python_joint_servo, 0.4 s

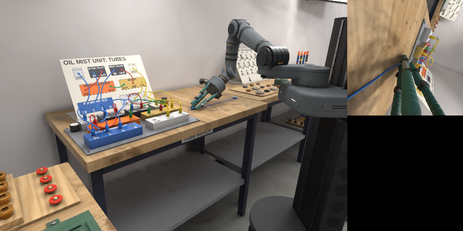R joints 13 53 57 119 51 73 14, 533 -153 842, 66 57 -49, -38 82 44, 25. Torso joints 715. Base. Camera 566 995 1184, 6 -94 -33, -100 -7 0
arm.servo_j([0.227, 0.930, 1.002, 2.071, 0.885, 1.266, 0.252])
arm.gripper.move(0.025)
torso.move(0.715)
base.move(0.000, 0.000, 0.000)

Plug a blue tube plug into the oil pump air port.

arm.servo_j([0.227, 0.928, 1.005, 2.069, 0.888, 1.253, 0.263])
arm.gripper.move(0.018)
